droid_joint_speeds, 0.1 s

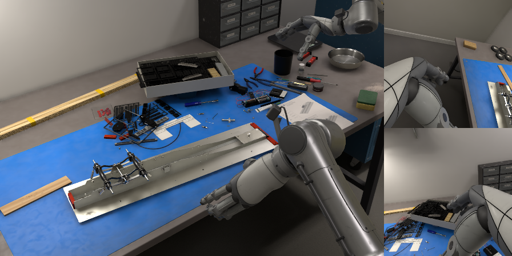R joints -58 55 90 140 -115 73 -87, 292 -569 1065, 74 2 -68, 19 -96 19, 104, tips 9 -10 133, 25 112 135, 7 113 135, -11 113 131. L joints 73 44 -38 106 -123 89 -59, 640 11 1045, 22 -71 -66, -78 -54 31, 104, tips 9 10 133, 25 -112 135, 6 -113 135, -11 -113 131. Torso joints 599. Camera 827 716 1696, -13 -81 -57, -98 18 -2

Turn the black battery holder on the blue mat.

[0.00, 0.01, 0.00, 0.00, 0.01, 0.01, 0.01, 0.00, 0.000, 0.000, 0.000, -0.010, 0.000, 0.000, 0.000, -0.020, 0.000, 0.000, 0.000, 0.000, 0.01, -0.01, -0.01, -0.02, 0.00, 0.00, -0.01, 0.00, 0.000, 0.000, 0.000, 0.000, 0.000, 0.000, 0.000, 0.000, 0.000, 0.000, 0.000, 0.000, 0.000]
